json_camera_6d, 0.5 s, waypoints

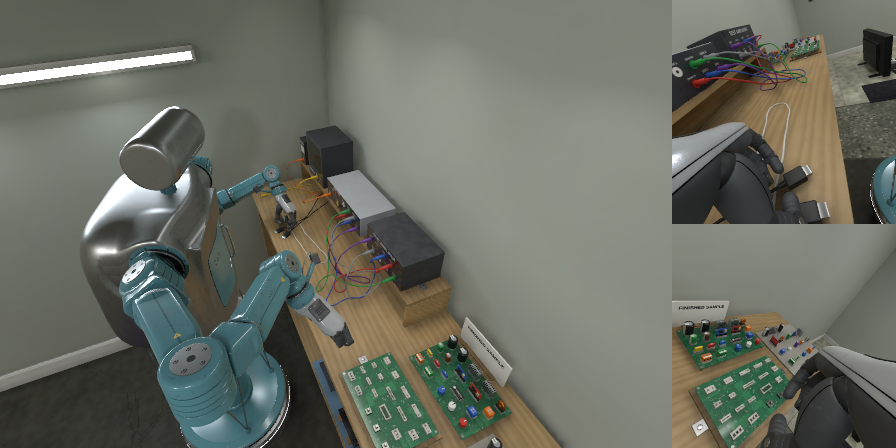R 2 264 825, 19 67 72, 68 44 -59, 11, tips 17 28 106, 18 66 108, 7 43 74. L -211 15 1433, -16 92 37, -82 -33 47, 15, tips 17 -26 107, 17 -69 108, 6 -44 74. Base. Camera 1743, -4 -78 -62
{"right": {"position": [0.002, 0.264, 0.825], "rotation": [0.707, -0.601, 0.372, 0.681, 0.435, -0.589], "gripper": 0.011, "thumb": [0.017, 0.028, 0.106], "index": [0.018, 0.066, 0.108], "middle": [0.007, 0.043, 0.074]}, "left": {"position": [-0.211, 0.015, 1.433], "rotation": [-0.548, 0.229, -0.805, -0.821, -0.330, 0.465], "gripper": 0.015, "thumb": [0.017, -0.026, 0.107], "index": [0.017, -0.069, 0.108], "middle": [0.006, -0.044, 0.074]}, "base": [0.000, 0.000, 0.000]}

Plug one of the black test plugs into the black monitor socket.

{"right": {"position": [0.002, 0.264, 0.825], "rotation": [0.707, -0.602, 0.372, 0.681, 0.435, -0.589], "gripper": 0.012, "thumb": [0.017, 0.028, 0.106], "index": [0.018, 0.066, 0.108], "middle": [0.007, 0.043, 0.073]}, "left": {"position": [-0.198, 0.045, 1.433], "rotation": [-0.514, 0.244, -0.823, -0.837, -0.355, 0.417], "gripper": 0.015, "thumb": [0.017, -0.026, 0.107], "index": [0.016, -0.068, 0.108], "middle": [0.007, -0.043, 0.074]}, "base": [0.000, 0.000, 0.000]}
